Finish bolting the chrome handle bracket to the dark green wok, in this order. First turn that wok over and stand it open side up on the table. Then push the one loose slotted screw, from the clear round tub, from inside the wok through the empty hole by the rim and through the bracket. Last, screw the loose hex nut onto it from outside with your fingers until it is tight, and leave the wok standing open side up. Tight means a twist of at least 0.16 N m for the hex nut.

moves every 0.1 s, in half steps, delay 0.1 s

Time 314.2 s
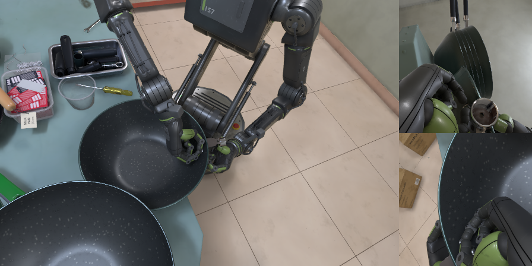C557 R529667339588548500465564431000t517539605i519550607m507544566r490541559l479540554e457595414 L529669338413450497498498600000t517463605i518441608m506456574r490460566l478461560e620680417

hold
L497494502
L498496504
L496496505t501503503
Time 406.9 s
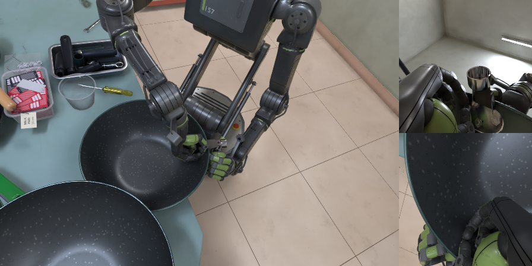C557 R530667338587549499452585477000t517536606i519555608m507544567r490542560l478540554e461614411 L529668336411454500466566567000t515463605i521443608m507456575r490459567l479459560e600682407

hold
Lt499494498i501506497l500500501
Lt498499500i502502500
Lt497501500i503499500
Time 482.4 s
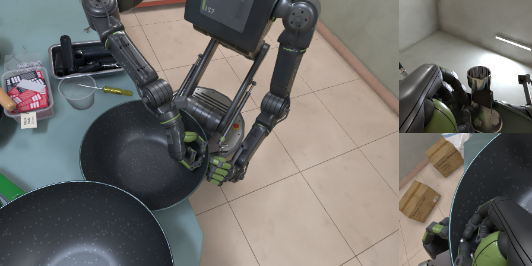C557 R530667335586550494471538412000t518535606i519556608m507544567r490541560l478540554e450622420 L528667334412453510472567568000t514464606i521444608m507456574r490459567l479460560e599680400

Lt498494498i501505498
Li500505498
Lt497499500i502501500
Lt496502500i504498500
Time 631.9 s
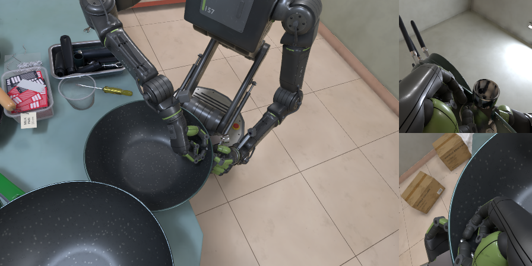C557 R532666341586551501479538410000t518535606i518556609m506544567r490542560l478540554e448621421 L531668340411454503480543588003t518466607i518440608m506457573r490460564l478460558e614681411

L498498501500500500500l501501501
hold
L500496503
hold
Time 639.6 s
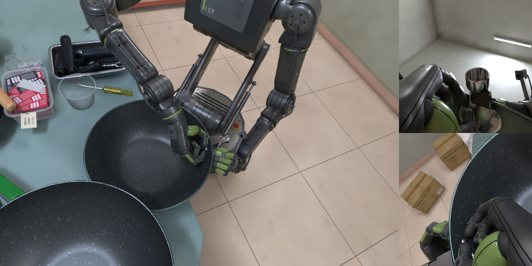C557 R532666340586551501479538410003t517534605i518560608m507543574r490540566l479539560e448622421 L531667340410457502467571562002t520466607i519443608m506455563r489457556l478458551e607681407

Rt501507498i501493497m500500497r500500497l500500497 Li499497500
Rt501509496i502491495l501500497 L498500501504500499500
R498500501t501505498i501497498m500500497r500500497 L497502500507502500500t500501501
Rt500498502i499504503m500500499r500500499 L497502500508504501500i500501500
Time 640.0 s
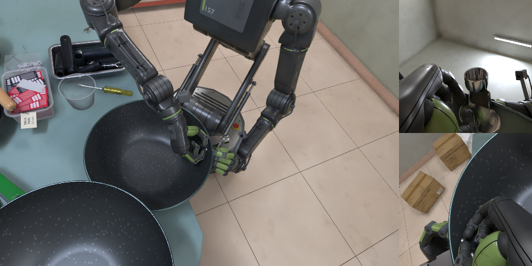C557 R532666341586551501479538410000t518537605i519555605m507543571r490540564l479539557e448622421 L531667340410457501467570563004t520467606i518440607m506455563r489457556l478458551e607681407

Rm500500502r500500502l500500502 L497500500508504501500t500502501
R501500502t499495503m500499503r500501503 Lt500502501
Rt499498501i499504503m500500502r500500502
Rm500500502r500500501l500500501
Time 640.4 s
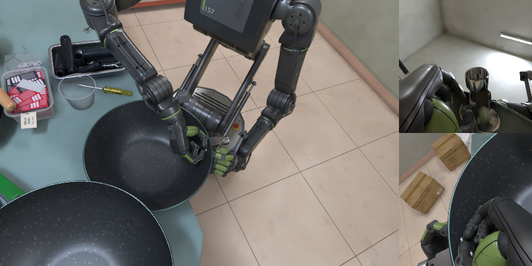C557 R531667340586551501478538410000t518536606i519556606m507543572r490540565l479539558e448622422 L530668340410456501468567567004t520467607i518441607m506455563r489457556l478458551e607681408

hold
Rt500501500i500500499m499501501
Ri500499499
hold
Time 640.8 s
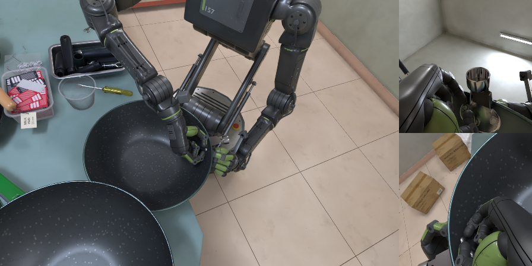C557 R532667340586551501479538410001t517536606i518559609m506543574r491540566l479539559e448622421 L530668340410456501469567567005t519468607i518441607m506455563r489457556l478458551e607681408

Rt500499501 Lt500501501
hold
hold
hold
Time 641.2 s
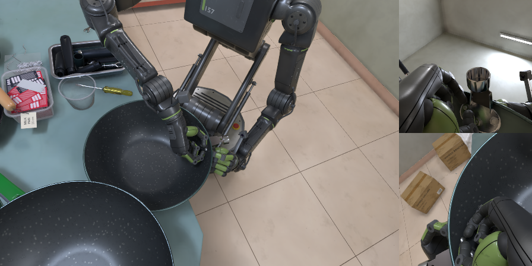C557 R532667340586551501479538410000t517536606i518559608m506544574r491540566l479539559e448622421 L530668340410456501468567567005t519468607i518441607m506455563r489457556l478458551e607681408

hold
hold
hold
L497498502513506500500t498498499i500501500m500501512r501503510l501503509
L497498502524514502500t499496498i501503499m500501511r501503509l501503508
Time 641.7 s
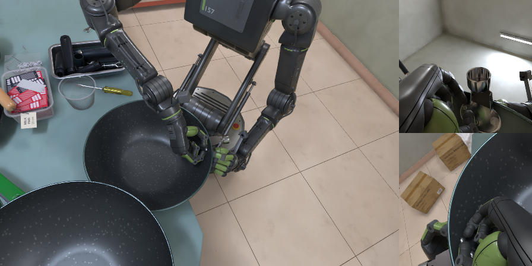C557 R532667340586551501479538410001t517536606i518559608m506544574r491540566l479539559e448622421 L530668340410456501469567567005t519468607i518441607m506455563r489457556l478458551e607681408

L497496502518510501500t500490495i502508496m500500505r500501505l501501504
R504500502 Lt500494497i501505498m500500498r500499498l500499498
R505500504t501499502 L496496501t500496498m500500497r500500497
R507502502 L494494502i500505498m500500497r500500497l500500498
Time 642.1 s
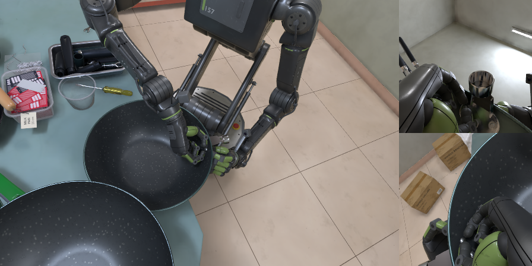C557 R532667340586551501479538410001t517535606i518559608m506544574r491540566l479539559e448622421 L530668340410456502473558577000t518464605i519442607m506456571r490459563l479460557e610681409

Rt501499502 Lt500494498m500500497r500499498l500499498
Lt501493497i501506498m500500497r500499498
L492496503m500500497r500499498l500499498
Lt501492496i501507497r500499497l500499498
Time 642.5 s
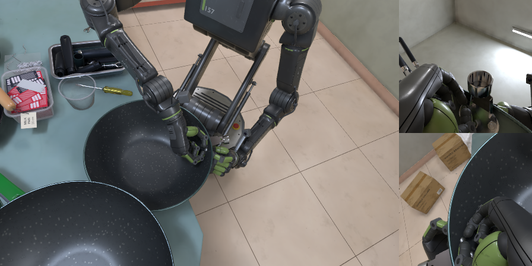C557 R532667340586551501479538410000t518536606i518559608m506544574r491540566l479539559e448622421 L530667340410456502473558577000t517464606i519443606m506456567r490459560l478459554e610681409

Lt501493497i501506498m500499498l500499498
Lt501494497m500499498r499499498
Lm500499498r499499498l500500499
Li501505499
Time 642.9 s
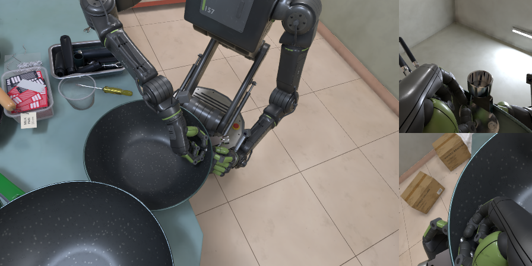C557 R532667340586551501479538410000t518536606i518559608m506544574r491540566l479539559e448622421 L530668340410456502473558577000t518464605i519443606m506455564r490458557l478458552e610681409

Rt500498501i501495500 Lt501495498
R510504503 Li500505499
R512504503i501495500
R512504506t500503499i500497498 Li500504499
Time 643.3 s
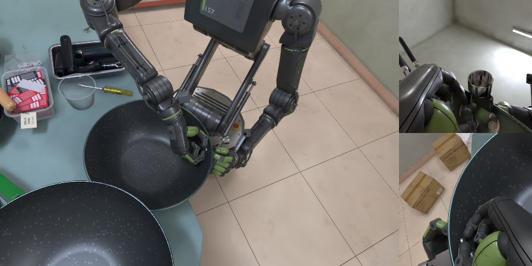C557 R532667340586551501478538410000t517535606i519556609m506544574r491540566l479539559e448622421 L530668340410456502473558577000t518464606i519443606m506455563r490457556l478458551e610681409

Rt501508497i501494496m500500497r499501498l500501498 Lt501496498
Rt502513494i502489493r500500497l501500497
Ri502488493m500500497r500500497l501500497
Rm501500497r500500497l501500497 Lt501493497i501506498r500500501
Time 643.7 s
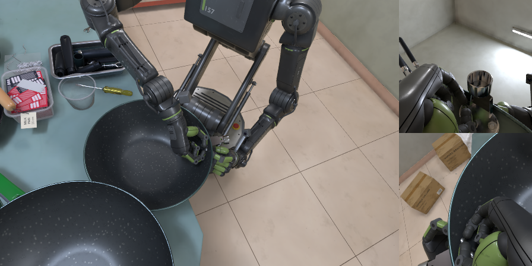C557 R532667340586551501478538410000t517535605i519557608m506544572r490540564l479539558e448622421 L530668340410456502473558577000t518464605i519443606m506455563r490457556l478458551e610681409

Rm501500497r500500497 L491494502t502486492i502513494m500501502l501501501
Ri498488492m500500497r500500497l500500498 L490494503t503484491i503514493
Rm500500497r500500497l500500498 L490492503t502483490i502515492r500500501
L488490504t502482489i501515491
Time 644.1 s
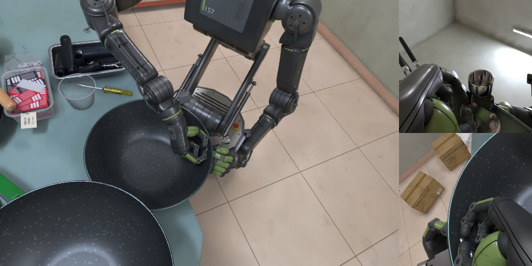C557 R532667340586551501478538410000t518535605i523556608m507544568r490540560l479539554e448622421 L530668339410456501473558577000t519464605i521443606m506456565r490457557l478459552e610681409

Rm500500497r500501498l500501498 Li503516491
L487490502496500501500t503481489
L488490504486494501500
Rt503512495m500501498r499501499l500501499 L490490503476488498500t503480488i503517490m500499499r500500499l500499500
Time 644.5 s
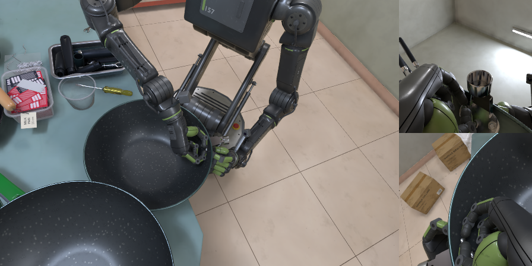C557 R532667340586551501478538410000t517535605i522556608m506544565r491541558l479540552e448622421 L530667339410455502472558576000t518464605i519443606m506456565r490457558l478459552e610681409

L490488503470484497500
L490488503470484497500t503479487i504518489l500499499
Rr500501499l500501499 L490488503469486499500
L490488503472486499500t502478485i504519488m500500499
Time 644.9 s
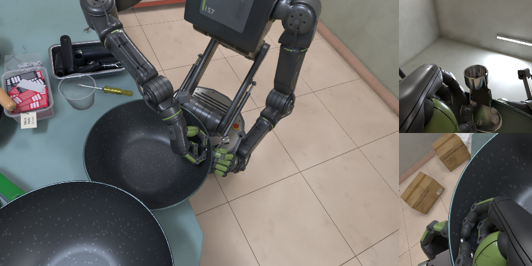C557 R532667340586551501478538410000t517536605i522556608m506545563r490542557l478541551e448622421 L530667339410457500466572561000t519464606i519443606m506455564r490457557l478458552e606681407

L490488503479488498500
L489488506484492499500t502477484i504520487r500499499
L489488506487494500500
L490488503488496501500
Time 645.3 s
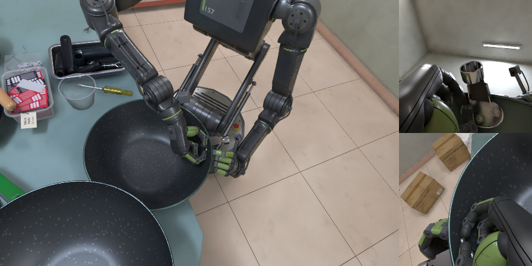C557 R532667340586551501478538410000t517535605i522556608m506545563r490542556l478542550e448622421 L530667339409458499463580547001t519464606i519443606m506455563r490457557l478458551e603681404

Rt505513495i499487492r500501500 L490488503488496501500
L488488504488494501500
hold
Ri502488492
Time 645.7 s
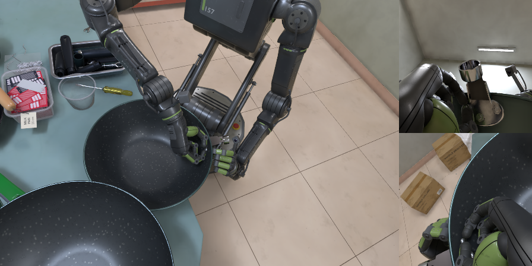C557 R532667340586551501478538410000t516535605i519556608m506545563r490543556l478542550e448622421 L530667339409458499461583540000t520464606i519443607m506455563r490457556l478458551e601681403

L488488504497500500500
hold
L489490506500502500500
L488490504508508501500
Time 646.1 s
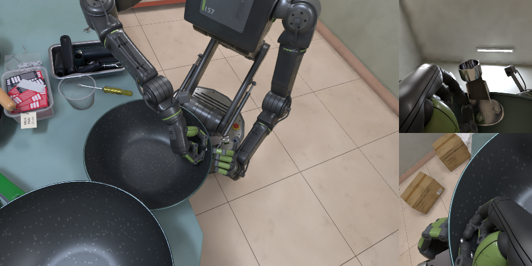C557 R532667340586551501478538410000t517535605i518556608m506545563r490543556l478542550e448622421 L530667339409458499461583539000t520464606i519443607m506455563r490457556l478458551e601681402

L488490504518512501500
L488490504524514502500
L488490504521514502500e503504518
L488490504511508502500
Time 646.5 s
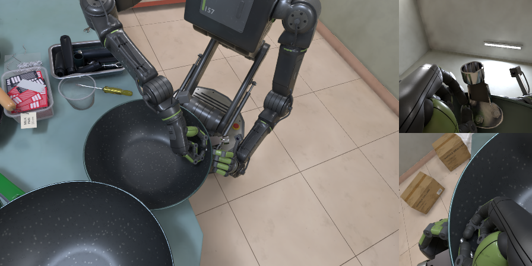C557 R532667340586551501478538410000t517535605i518557608m506545563r490543556l478542550e448622422 L530667339410457500464577553000t518464606i519443606m506455563r490457556l478458551e604681405

hold
L490490503
hold
L490490503492496499500
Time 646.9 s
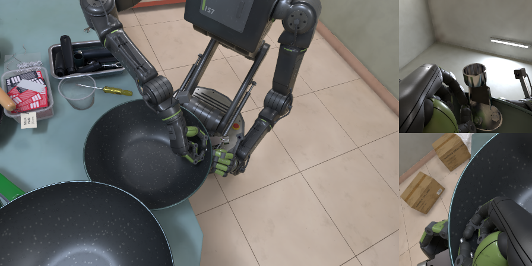C557 R532667340586551501478538410000t517535605i519557608m506545563r490543556l478542550e448622421 L530667339410457501465574558000t518464606i519443606m506455563r490457556l478458551e604682406

L491488504465480497500
L491488504444466495500
L490488503459476499500
hold
